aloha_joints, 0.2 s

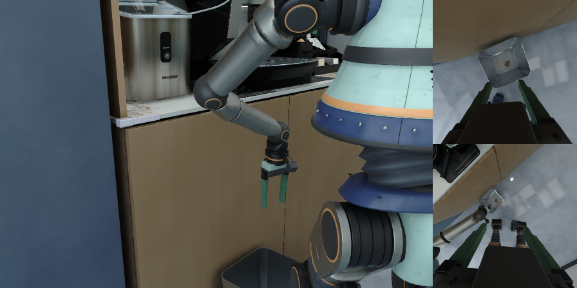R joints 116 -3 -90 70 -65 98 -105, 405 69 1063, 0 0 -100, 0 -100 0, 80. L joints 35 41 -81 87 41 -61 88, 359 226 550, 8 3 -100, 51 -86 1, 60. Torso joints 289. Camera -793 387 1079, 96 1 -28, 1 -100 -1
[0.603, 0.714, -1.414, 1.527, 0.723, -1.061, 1.535, 0.74, 2.025, -0.051, -1.565, 1.222, -1.135, 1.705, -1.838, 1.00, 0.289]

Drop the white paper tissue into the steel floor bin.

done
